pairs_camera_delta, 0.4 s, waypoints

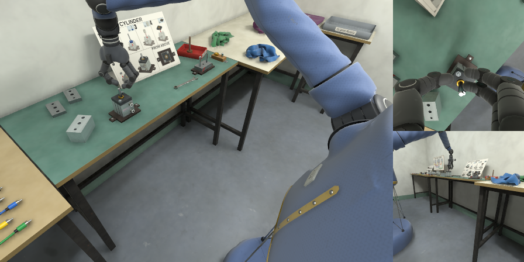R -322 -195 907, -5 72 69, 99 14 -8, 19, tips 0 -22 159, 15 20 160, -15 20 160. Base. Camera 1420, 4 -72 -69

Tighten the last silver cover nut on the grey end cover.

position x=+4 y=-53 z=-51 rotation rx=+0.1 ry=+0.1 rz=-0.1 grip=+48 thumb thumb_x=+0 thumb_y=-27 thumb_z=+16 index index_x=+0 index_y=+25 index_z=+16 middle middle_x=+0 middle_y=+24 middle_z=+16 | base forward=+0 left=+0 turn_left=+0.0
